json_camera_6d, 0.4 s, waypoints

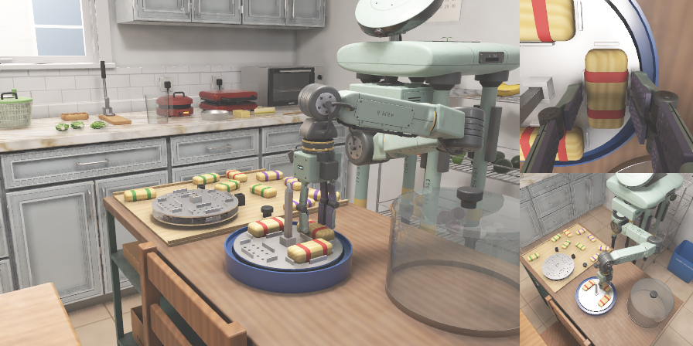R 115 99 962, 0 97 26, 84 -14 52, 48. Base. Camera 417, 0 -97 -26
{"arm": {"position": [0.115, 0.099, 0.962], "rotation": [-0.540, -0.217, 0.813, 0.842, -0.137, 0.522], "gripper": 0.048}, "base": [0.000, 0.000, 0.000]}

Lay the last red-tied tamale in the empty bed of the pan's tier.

{"arm": {"position": [0.096, 0.056, 1.006], "rotation": [-0.547, -0.214, 0.809, 0.837, -0.136, 0.530], "gripper": 0.054}, "base": [-0.001, 0.000, 0.000]}
